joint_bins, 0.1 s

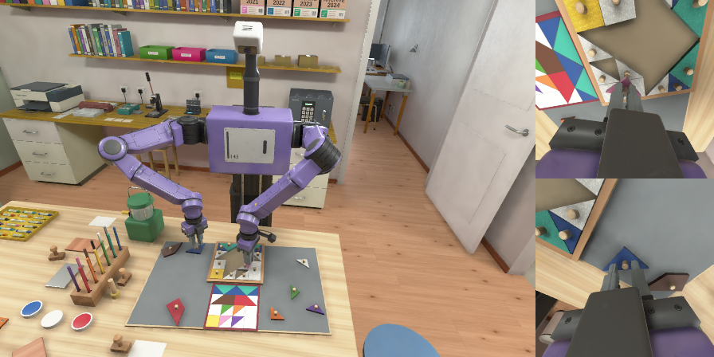R joints 88 59 43 135 -111 -68 61, 269 -212 50, 0 0 -100, 71 -71 0, 23. L joints 104 3 43 106 -73 -49 -6, 369 17 73, 0 0 -100, -92 39 0, 10. Torso joints 803. Base. Camera 1161 67 907, -86 1 -51, -1 100 4

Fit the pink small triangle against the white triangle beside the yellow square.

127 127 128 127 127 129 128 63 121 123 133 116 131 121 110 22 129 128 128 128
